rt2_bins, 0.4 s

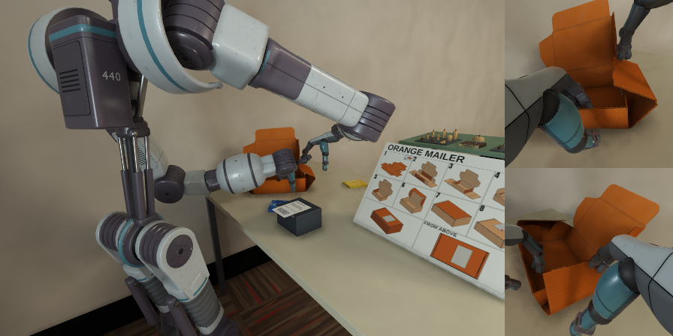R 729 -217 117, -20 19 -96, 37 92 10, 107, tips 21 -6 154, 30 121 155, 6 121 155. L 595 -143 46, 42 -5 -91, -63 -74 -25, 39, tips 22 -28 153, 30 -87 155, 6 -88 154. Base. Camera -433 -581 481, 82 50 -29, 50 -86 -9

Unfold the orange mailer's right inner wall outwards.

0 142 142 114 131 149 74 27 128 128 128 128 128 128 128 128 128 128 128 128 128 128 128 171 128 128 128 128 127 128 128 128 128 128 128 128
